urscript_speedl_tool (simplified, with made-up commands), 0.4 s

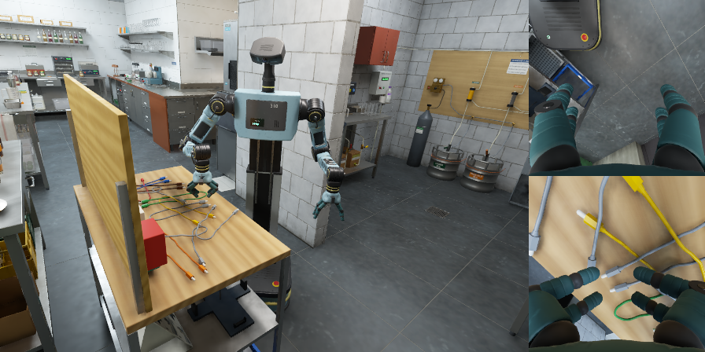R -251 621 1187, 0 100 1, -99 0 -13, 37, tips 19 -27 111, 19 26 111, -19 26 110, -19 -26 111. L 353 706 1216, 0 100 0, 100 0 -6, 112, tips 19 66 131, 19 -66 131, -19 -66 131, -19 66 131. Base. Camera 1540, 2 39 92, 100 -5 0

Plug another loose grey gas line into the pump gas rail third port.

right: speedl(in_tool([0.024, -0.073, 0.001, 0.00, -0.01, 0.51]), a=5)
right: rq_move(170)
right: set_thumb([0.000, 0.000, 0.000])
right: set_index([0.000, 0.000, 0.000])
right: set_middle([0.000, 0.000, 0.000])
right: set_ring([0.000, 0.000, 0.000])
left: speedl(in_tool([-0.001, 0.001, 0.001, 0.00, 0.00, 0.00]), a=5)
left: rq_move(0)
left: set_thumb([0.000, 0.000, 0.000])
left: set_index([0.000, 0.000, 0.000])
left: set_middle([0.000, 0.000, 0.000])
left: set_ring([0.000, 0.000, 0.000])
set_base([0.000, 0.000, 0.000])
